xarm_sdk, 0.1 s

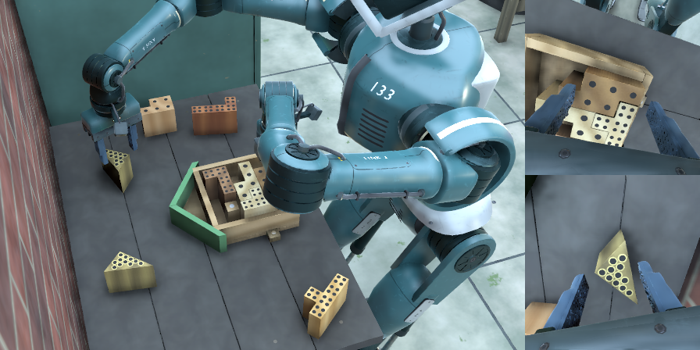R 561 -228 91, 1 0 -100, 95 32 1, 59. L 272 -33 108, -1 1 -100, -7 100 1, 83. Base. Camera 613 875 1147, -22 -65 -73, -95 32 0
right.set_servo_cartesian([561.5, -227.8, 91.3, 179.6, 0.1, 108.5])
right.set_gripper_position(458)
left.set_servo_cartesian([271.8, -32.8, 107.7, 179.6, -0.5, -175.8])
left.set_gripper_position(644)
base.move(0.0, 0.0, 0.0)

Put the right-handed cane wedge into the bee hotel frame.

right.set_servo_cartesian([561.5, -227.8, 72.3, 179.6, 0.1, 108.5])
left.set_servo_cartesian([311.9, -29.3, 118.7, 179.9, -0.1, -159.8])
left.set_gripper_position(389)
